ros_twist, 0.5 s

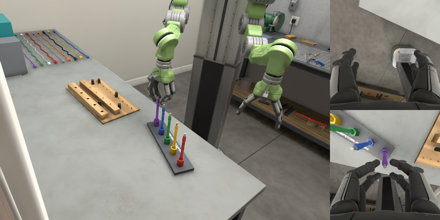R 530 -17 149, 0 0 -100, -6 -100 0, 21, tips 18 -18 146, 18 19 147, -18 18 147, -18 -18 147. L 452 377 178, 0 0 -100, 0 -100 0, 126, tips 18 74 147, 18 -74 147, -18 -74 147, -18 74 147. Base. Camera 1311 424 670, -74 -39 -54, -51 86 8

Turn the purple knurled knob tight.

right_twist: {linear: {x: 0.001, y: -0.011, z: -0.001}, angular: {x: 0.00, y: 0.00, z: 0.60}}
right_gripper: {position: 0.011}
right_thumb: {thumb_x: 0.000, thumb_y: 0.011, thumb_z: -0.001}
right_index: {index_x: 0.000, index_y: -0.015, index_z: -0.002}
right_middle: {middle_x: 0.000, middle_y: -0.015, middle_z: -0.002}
right_ring: {ring_x: 0.000, ring_y: 0.014, ring_z: -0.002}
left_twist: {linear: {x: 0.000, y: -0.001, z: 0.000}, angular: {x: 0.00, y: 0.00, z: 0.00}}
left_gripper: {position: 0.126}
left_thumb: {thumb_x: 0.000, thumb_y: 0.000, thumb_z: 0.000}
left_index: {index_x: 0.000, index_y: 0.000, index_z: 0.000}
left_middle: {middle_x: 0.000, middle_y: 0.000, middle_z: 0.000}
left_ring: {ring_x: 0.000, ring_y: 0.000, ring_z: 0.000}
cmd_vel: {linear: {x: 0.000, y: 0.000}, angular: {z: 0.000}}
